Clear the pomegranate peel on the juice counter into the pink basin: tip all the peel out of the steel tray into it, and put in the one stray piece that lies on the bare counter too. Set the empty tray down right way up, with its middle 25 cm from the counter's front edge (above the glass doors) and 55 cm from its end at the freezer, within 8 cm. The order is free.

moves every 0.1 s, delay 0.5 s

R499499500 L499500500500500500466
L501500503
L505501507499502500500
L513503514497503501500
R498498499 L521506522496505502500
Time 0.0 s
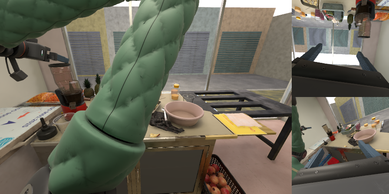C522 R637544313432507573573521565110e662621178 L405508374496529596401483501110e523454335

L529511529495506502500e535525505
L535516532494508502500e537527503
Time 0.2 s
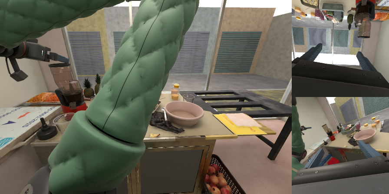C522 R638544313432507573573521565110e662621178 L406508375496529596401483501096e524455335

L538520531493508502500e538530503
L540523530493509502500e539532503
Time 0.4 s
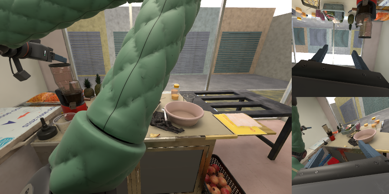C522 R638544313432507573573521565110e662621178 L407509377498530595402483503076e525455336

L540526528494509502500e537532502
L539529525494509502500e536532501
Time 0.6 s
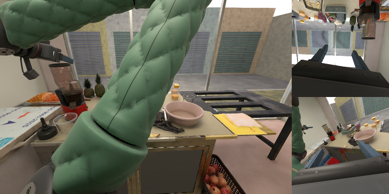C522 R638544313432507573573521565110e662621178 L414511384502534594402481509076e532460337

L539531522493508503500e535533498
L538532520493508503500
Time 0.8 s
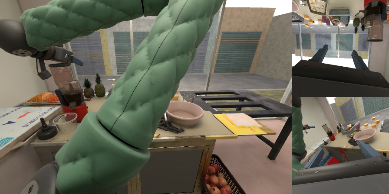C522 R637544313432507573573521565110e662621178 L420514389505538593403480514076e535463337

L539535518493509502500
L539536517493509502500
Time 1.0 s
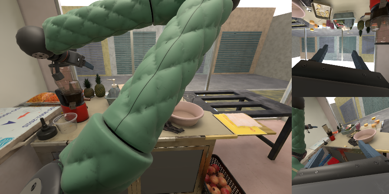C522 R637544312432507573573521565110e662621178 L429519395511542590404480521076e541468338

L538537515493509502500e530534495
L537538513494508502500e529533493
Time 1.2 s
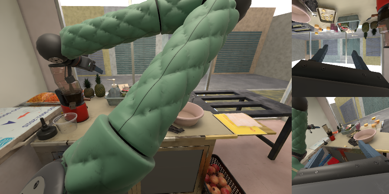C522 R637544312432507573573521565110e662621178 L437525400515546587406479527076e547474339

L536540511494509502500e529533494
L535541510493509503500e527534494
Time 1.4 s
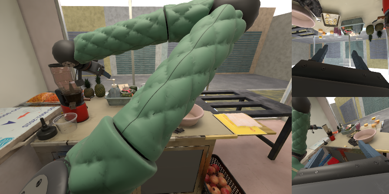C522 R637544312432507573573521565110e662621178 L445533405519551584408478534076e553479339

L535542510493509503500e525535493
L535542509493508502500e525535492
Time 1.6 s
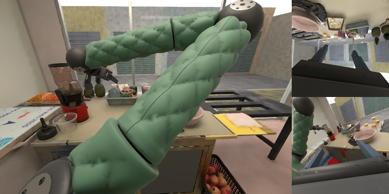C522 R637544312432507573573521565110e662621178 L454540408523556580411479540076e558486339

L534543507493508502500e523536493
L533544506493509502500e522535493
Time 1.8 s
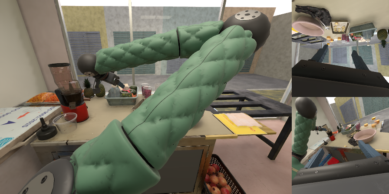C522 R637544312432507573573521565110e662621178 L462548411527559576414480546076e563491338

L531544505493509502500e520535493
L530545504493509502500e519535493
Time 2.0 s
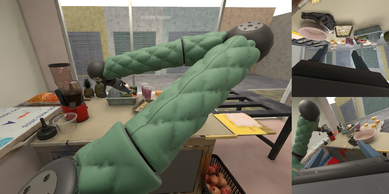C522 R637544312432507573573521565110e662621178 L469557413530564571418480553076e567497338

L529546503494508503500e518535491
L528546503494508503500e516534492
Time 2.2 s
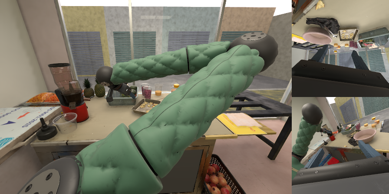C522 R637544312432507573573521565110e662621178 L477566415533568566421482559076e571503337

L528547502493508502500e515534493
L527547502493508502500e512533494
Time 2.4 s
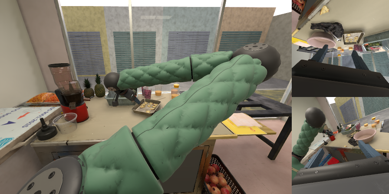C522 R637544312432507573573521565110e662621177 L484576416536571560425483564076e575510336

L525549501493509502500
L523549500493509502500
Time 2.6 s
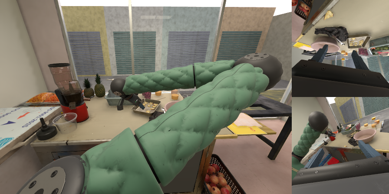C522 R637544312432507573573521565110e662621177 L490585417538575554430485570076e578516336

L521548501494508502500e509535497
L520549501494508503500e507534497
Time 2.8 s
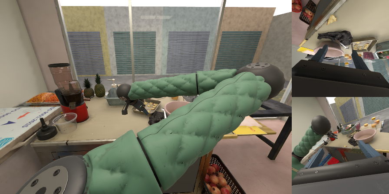C522 R637544312432507573573521565110e662621177 L497595417539578549434487574076e581523334

L516547500494508502500e505532500
L512544499494507502500e503530502
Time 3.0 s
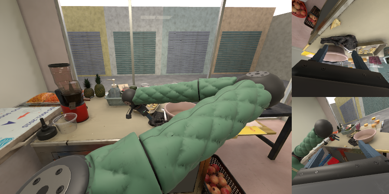C522 R637544312432507573573521565110e662621178 L504608418541582540441491580076e584532334

L507533500496505501500
L504523500497504501500
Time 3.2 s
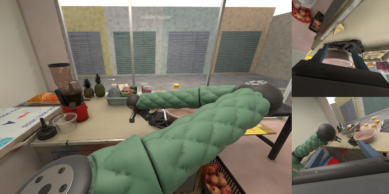C523 R637544312432507573573521565110e662621177 L508616418542584535444493583076e585536334

L501512500
hold
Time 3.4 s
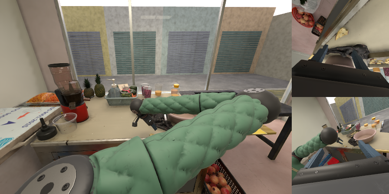C522 R637544312432507573573521565110e662621177 L512626418542586529449496586076e586542334

L499499501500500500500
L499499501
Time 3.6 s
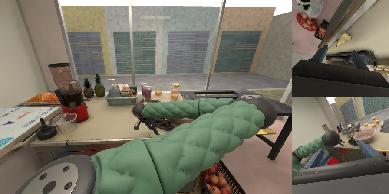C523 R637544312432507573573521565110e661621177 L514636418542588523454499589076e586548334

hold
hold
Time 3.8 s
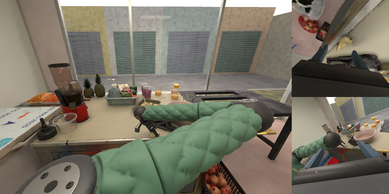C523 R637544312432507573573521565110e661621177 L515640418542588521456500590076e587553335

L498499500
L497498500
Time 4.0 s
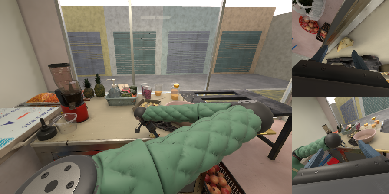C523 R637544312432507573573521565110e661621177 L515640418542588521456500590076e587553335

hold
hold
hold
